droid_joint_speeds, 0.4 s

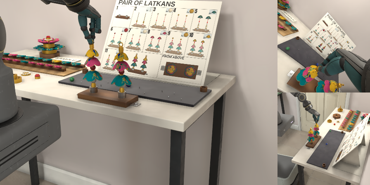R joints -23 -3 -24 129 -33 16 42, 469 -18 172, 7 0 -100, 97 -24 7, 0, tips 12 34 104, 14 42 105, 6 38 53. Torso joints 465. Camera -422 -512 344, 89 35 -31, 36 -93 0

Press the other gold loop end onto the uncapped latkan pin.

[-0.01, -0.05, 0.00, -0.03, 0.08, 0.08, -0.10, 1.00, -0.008, -0.047, 0.025, -0.012, 0.049, 0.032, 0.000, 0.000, 0.000, -0.001]
